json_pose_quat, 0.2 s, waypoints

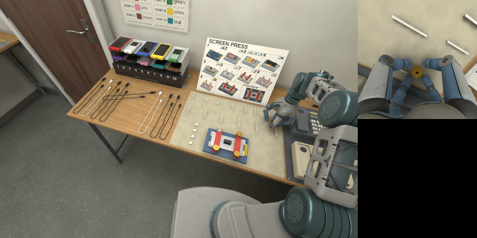R 565 -257 19, 0 0 -100, 88 -47 0, 43, tips 0 -31 157, 31 0 158, 0 31 158, -32 0 158. Base. Camera 13 173 690, 59 8 -80, 13 -99 0
{"arm": {"position": [0.565, -0.257, 0.019], "rotation": [0.002, -0.857, -0.516, -0.002], "gripper": 0.043, "thumb": [0.000, -0.031, 0.157], "index": [0.031, 0.000, 0.158], "middle": [0.000, 0.031, 0.158], "ring": [-0.032, 0.000, 0.158]}, "base": [0.000, 0.000, 0.000]}

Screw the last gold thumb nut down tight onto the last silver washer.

{"arm": {"gripper": 0.042, "thumb": [0.000, -0.029, 0.157], "index": [0.029, 0.000, 0.158], "middle": [0.000, 0.029, 0.158], "ring": [-0.029, 0.000, 0.158]}}
